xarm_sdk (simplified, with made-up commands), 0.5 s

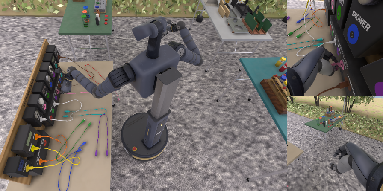R 405 -398 1117, 19 50 -85, 94 -34 1, 13, tips 15 27 124, 16 67 126, 6 43 74, -10 40 66, -22 39 60. L 534 539 856, 43 47 -77, 86 -47 19, 0, tips 12 -39 122, 17 -60 126, 7 -45 63, -10 -43 56, -22 -42 51. Base. Camera -514 530 2057, 43 -38 -82, -59 -80 6
right.set_servo_cartesian([404.8, -398.3, 1117.3, 179.6, -32.1, 70.0])
right.set_gripper_position(116)
right.move_thumb(15.1, 27.2, 123.9)
right.move_index(15.6, 67.4, 125.8)
right.move_middle(6.1, 43.2, 74.4)
right.move_ring(-10.1, 40.0, 66.5)
right.move_little(-21.7, 39.3, 60.1)
left.set_servo_cartesian([533.7, 539.0, 855.9, 166.0, -37.4, 70.3])
left.set_gripper_position(0)
left.move_thumb(12.2, -39.1, 122.2)
left.move_index(16.9, -59.8, 126.4)
left.move_middle(7.0, -45.3, 62.7)
left.move_ring(-9.9, -42.7, 56.2)
left.move_little(-21.6, -42.1, 50.8)
base.move(0.0, 0.0, 0.0)

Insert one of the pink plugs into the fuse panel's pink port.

right.set_servo_cartesian([407.1, -397.3, 1116.7, 179.8, -32.0, 70.0])
right.set_gripper_position(115)
right.move_thumb(15.2, 27.1, 123.9)
right.move_index(15.6, 67.1, 125.0)
right.move_middle(6.0, 43.2, 74.5)
right.move_ring(-10.2, 40.1, 66.2)
right.move_little(-21.4, 39.3, 60.1)
left.set_servo_cartesian([540.1, 542.1, 854.8, 165.7, -37.8, 70.2])
left.set_gripper_position(2)
left.move_thumb(21.4, -53.8, 117.0)
left.move_index(19.7, -35.6, 116.4)
left.move_middle(6.9, -45.3, 62.7)
left.move_ring(-10.0, -42.8, 56.1)
left.move_little(-21.2, -42.1, 50.7)
base.move(0.1, 0.0, 0.0)
